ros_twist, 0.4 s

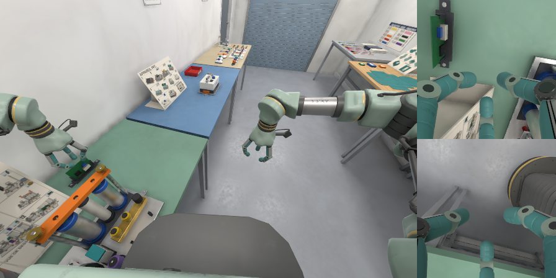R 487 -176 1025, 0 0 -100, -89 45 0, 47, tips 0 -31 146, 28 16 146, -27 16 146. L 406 556 1037, 0 0 -100, 42 -91 0, 29, tips 0 23 147, 19 -11 146, -20 -11 147. Base. Camera 107 6 1494, 70 4 -72, 5 -100 0

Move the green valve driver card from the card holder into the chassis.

right_twist: {linear: {x: 0.000, y: 0.000, z: 0.000}, angular: {x: 0.00, y: 0.00, z: 0.00}}
right_gripper: {position: 0.047}
right_thumb: {thumb_x: 0.000, thumb_y: 0.000, thumb_z: 0.000}
right_index: {index_x: 0.000, index_y: 0.000, index_z: 0.000}
right_middle: {middle_x: 0.000, middle_y: 0.000, middle_z: 0.000}
left_twist: {linear: {x: 0.021, y: 0.052, z: -0.034}, angular: {x: 0.01, y: 0.01, z: 1.35}}
left_gripper: {position: 0.030}
left_thumb: {thumb_x: 0.000, thumb_y: 0.000, thumb_z: 0.000}
left_index: {index_x: 0.000, index_y: 0.000, index_z: 0.000}
left_middle: {middle_x: 0.000, middle_y: 0.000, middle_z: 0.000}
cmd_vel: {linear: {x: 0.000, y: 0.000}, angular: {z: 0.000}}
